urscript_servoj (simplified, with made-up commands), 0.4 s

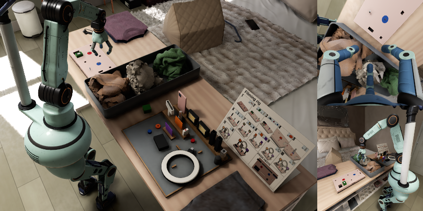R joints -18 10 110 3 48 25, 407 154 1022, 3 9 -99, 99 -15 2, 61, tips 0 -39 146, 33 20 147, -33 19 146. Torso joints 266. Base. Camera -498 -999 2098, 53 42 -74, 62 -78 -1
servoj([-0.3159, 0.1722, 1.9240, 0.0445, 0.8454, 0.4285])
rq_move(146)
set_thumb([0.000, -0.039, 0.146])
set_index([0.033, 0.020, 0.147])
set_middle([-0.033, 0.019, 0.146])
set_torso([0.266])
set_base([0.000, 0.000, 0.0000])

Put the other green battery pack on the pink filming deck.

servoj([-0.0652, 0.0819, 2.0267, 0.1253, 0.8440, 0.2357])
set_thumb([0.000, -0.038, 0.146])
set_index([0.033, 0.019, 0.147])
